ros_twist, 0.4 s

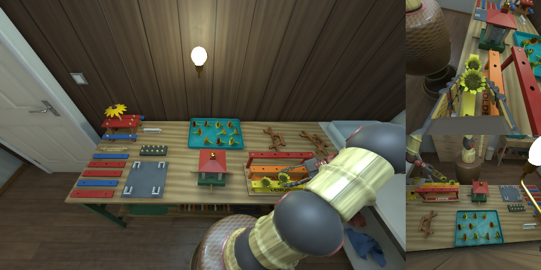R 242 -384 164, 27 61 -75, 96 -22 17, 56. Base. Camera 47 157 927, 63 -23 -74, -35 -94 0

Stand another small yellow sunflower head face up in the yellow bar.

twist: {linear: {x: 0.001, y: 0.001, z: -0.022}, angular: {x: 0.00, y: 0.00, z: 0.00}}
gripper: {position: 0.052}
cmd_vel: {linear: {x: 0.000, y: 0.000}, angular: {z: 0.000}}
